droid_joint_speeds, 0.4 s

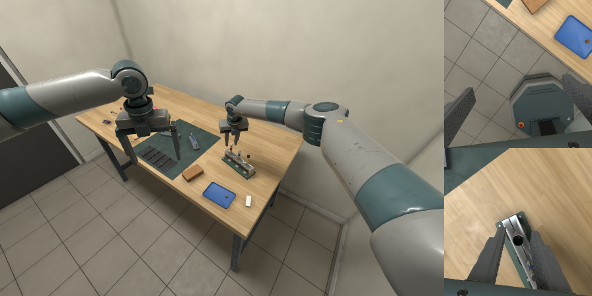R joints 83 19 -101 56 -98 64 -139, 834 -175 131, 26 0 -97, 0 -100 0, 36. L joints 93 32 -84 105 94 -96 73, 583 131 321, 0 0 -100, 0 -100 0, 128. Torso joints 809. Camera 141 -13 740, 73 -12 -67, -16 -99 0

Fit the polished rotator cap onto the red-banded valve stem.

[0.05, 0.03, 0.01, 0.06, 0.01, 0.04, 0.02, 0.72, 0.00, 0.00, 0.00, 0.00, 0.00, 0.00, 0.00, 0.00, 0.000]
